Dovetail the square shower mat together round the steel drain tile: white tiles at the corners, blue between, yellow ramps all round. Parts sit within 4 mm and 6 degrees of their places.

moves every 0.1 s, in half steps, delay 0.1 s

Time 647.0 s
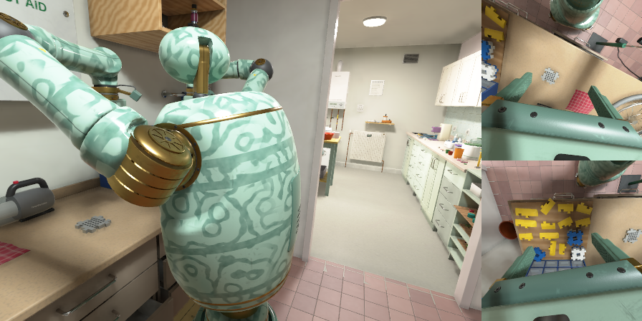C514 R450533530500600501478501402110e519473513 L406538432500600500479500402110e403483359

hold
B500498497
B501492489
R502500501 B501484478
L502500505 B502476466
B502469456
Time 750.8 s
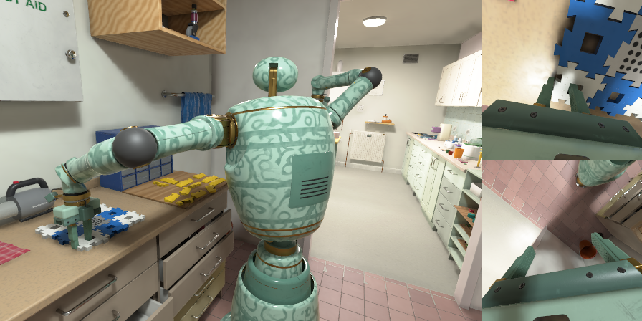C514 R602533597501600500414501449110e637474535 L385611417503600493538505592037e443530388

L500480500
L500480500500500500500e506498496
L500486500
hold
hold
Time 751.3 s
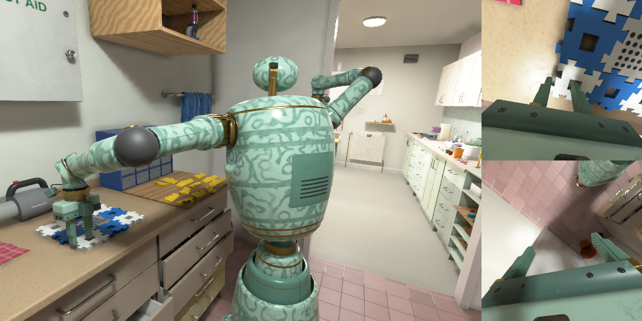C514 R602533597501600500414501449110e637473535 L385608417502600493538505592037e444529387

hold
L502484510500500500515
L506470525500498500500
L512468552500492500500
L517474578500484500500e474484514
L520484595499476502500e461488524
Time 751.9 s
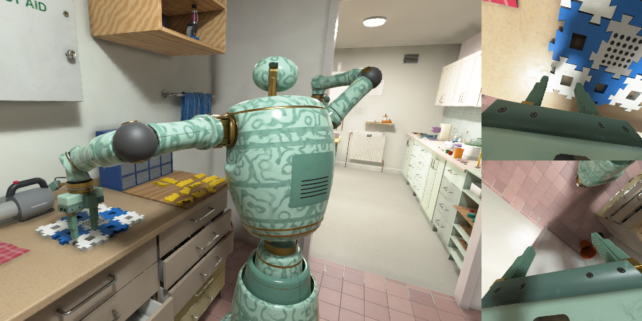C514 R602533597501600500414501449110e637473535 L387602425502600493534506594052e441525389

L522492600497470501500e451490530
L526496602498466499500e446494537
L526498602500466500500e442498544
L526500602499466502500e443504547
L528500603499464502500
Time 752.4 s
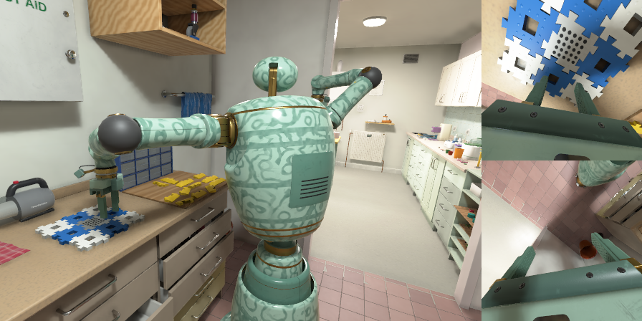C514 R602533597501600500414501449110e637473535 L393601453503600493506507600052e426524399

L530500602499464502500
L531498600500466500500
L534498599500466500500
L536498600497464501500
L538500599497464501500
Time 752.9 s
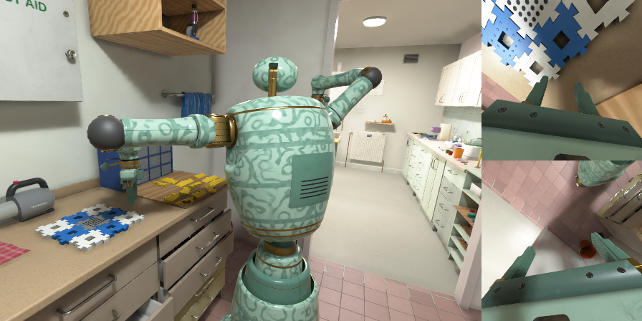C514 R602533597501600500414501449110e637474535 L402601480505600493474508596052e411528418

L542500596500466500500
L544498595500466500500
L547498594498466499500e470514594
L549500595498466499500e475508597
L551498594499464502500
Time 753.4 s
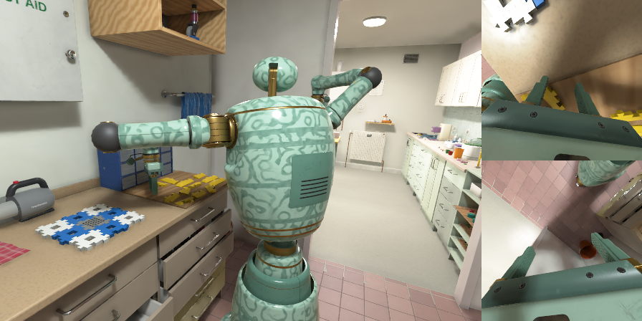C514 R602533597501600500414501449110e637473535 L414601507507599492445510583052e402533442

L556500589499464502500
L558498588500466500500
L559498587500466500500
L561498587500466500500
L563500588499466497500
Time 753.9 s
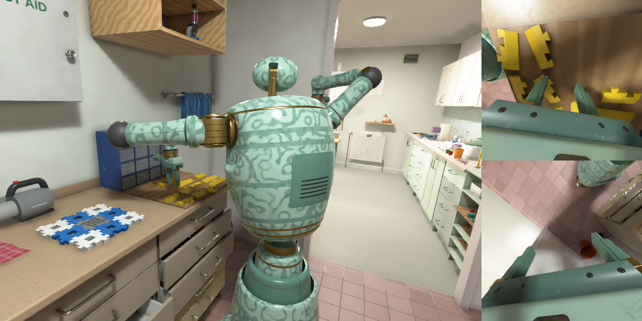C514 R602533597501600500414501449110e637473535 L429601531508599494421511561052e402535469

L562500586499468497500
L559500582500474500500
L554500575502482501500
L540502558
L524506535
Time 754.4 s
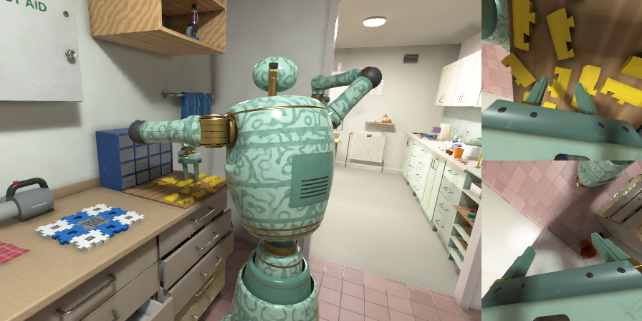C514 R602533597501600500414501449110e637473535 L445601553511599495409512541052e409535492

L510508516
L503508503
L500504500500498500500
hold
hold
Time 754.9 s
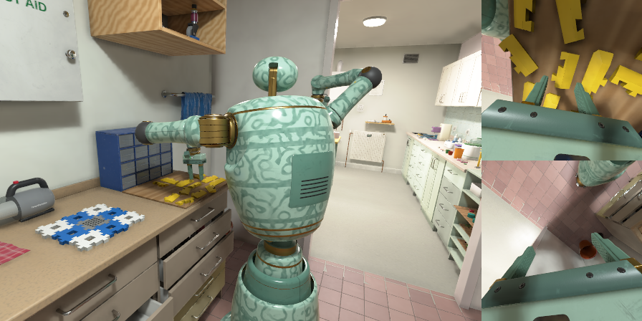C514 R602533597501600500414501449110e637473535 L447603557511599495409512540052e410537494

hold
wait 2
L503510499
L504520500
L504524500
L501524498
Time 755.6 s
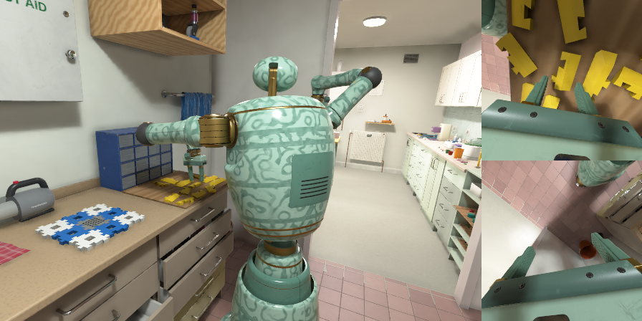C514 R602533597501600500414501449110e637473535 L448606557511599495409512540052e411539495

L501520498
L500514500503500499500
L500508500
L501504498500500500486
hold
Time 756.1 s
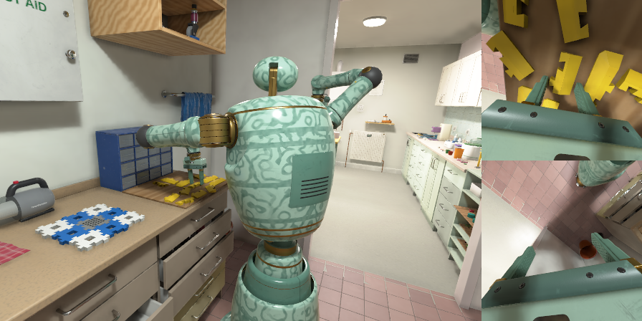C514 R602533597501600500414501449110e637473535 L448609557511599496409511540045e411541494

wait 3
L501504498499500497493
L501504498499500497504
hold
L501504498500500500500
hold
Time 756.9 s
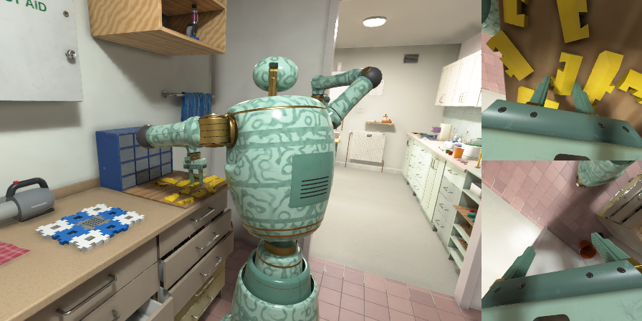C514 R602533597501600500414501449110e637473535 L448609557511599496409512540044e411541494

hold
L499482497
L494462495500500500500
L472454474
L450460451
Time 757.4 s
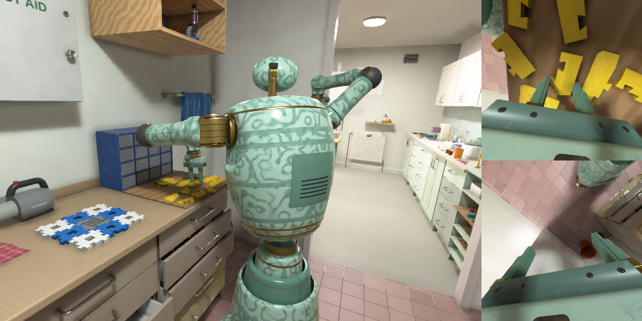C514 R602533597501600500414501449110e637473535 L447604556511599496409511540044e409537491

L433474436
L425486428
L424496426
L423500427500498500500
L423500427
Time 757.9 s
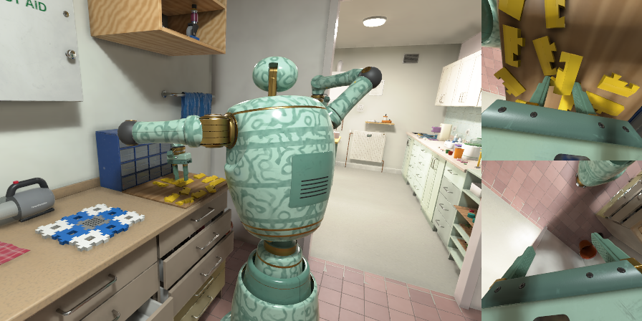C514 R602533597501600500414501449110e637473535 L428600538511599496409511540044e401534468

L421498427498498499500
L423498427
L421500427
L421500427500498500500
L423500427
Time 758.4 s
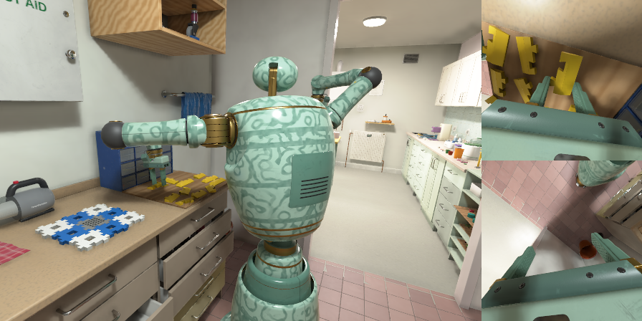C514 R602533597501600500414501449110e637473535 L406600518511599496408512538044e401533446

L423500427
L423500427499498502500
L421498427
L421498427
L423498427498498499500
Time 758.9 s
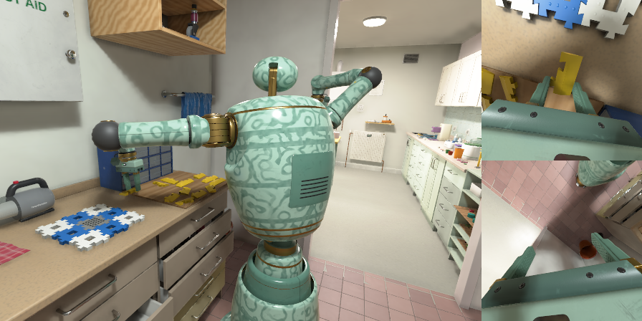C514 R602533597501600500414501449110e637473535 L385600498511599497408512537044e404531432

L423500427
L423500427
L421500427
L422500429499498502500
L422502429
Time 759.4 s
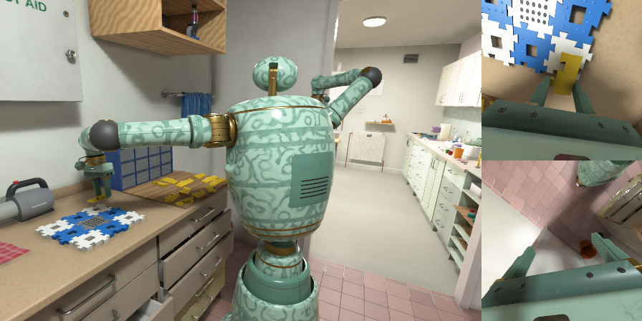C514 R602533597501600500414501449110e637473535 L364600479512599496408513536044e406531428

L426506431
L434514439
L452522456
L473526477e493504521
L488520492
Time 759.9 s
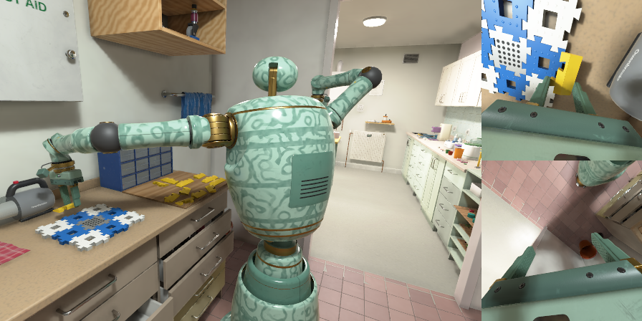C514 R602533597501600500414501449110e637473535 L348604463512599496407513535044e404533434

L496510500
L502506501
hold
hold
hold
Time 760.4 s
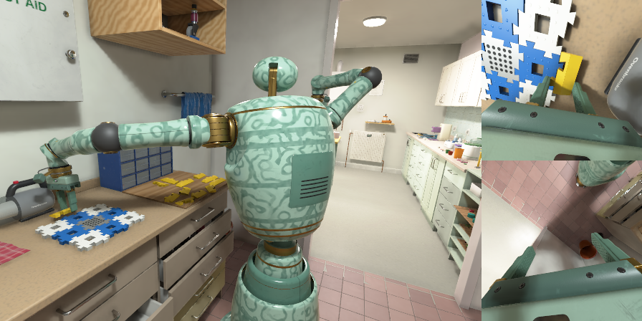C514 R602533597501600500414501449110e637473535 L347606463512599496407512535044e404533434

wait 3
L506504507502500501500
L509510513
L507510508502500501500
hold
L500502500
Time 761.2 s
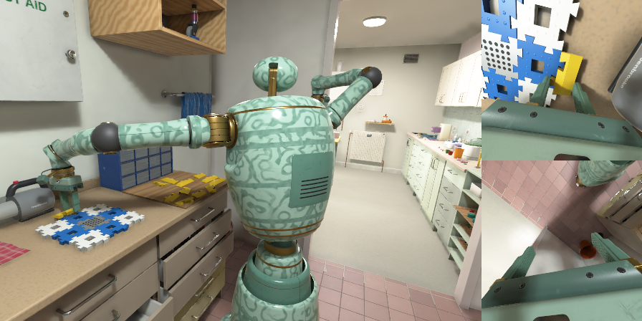C514 R602533597501600500414501449110e637473535 L348608465511599497407511535044e404533434

L500502500
L500504500
L501506498
L500504500
L500502500
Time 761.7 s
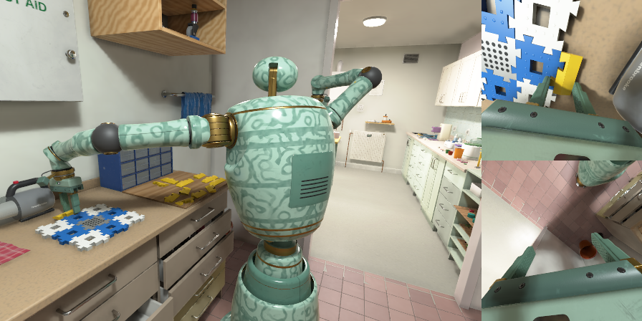C514 R602533597501600500414501449110e637473535 L348609464511599497407512535044e404533434

hold
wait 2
L500502500
L500504500500500500510
L500502500500500500509
hold
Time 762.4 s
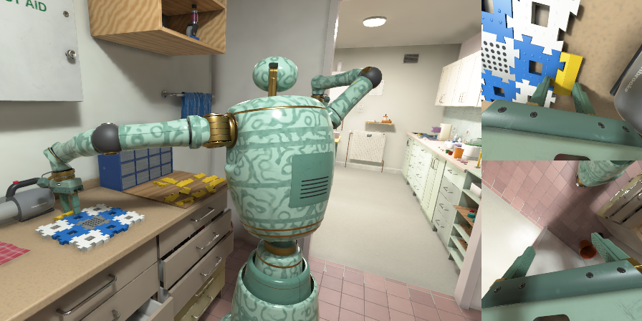C514 R602533597501600500414501449110e637473535 L348610465511599497407512536053e404534435

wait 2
L500492500
L500486500
L501486498
L501490498
hold
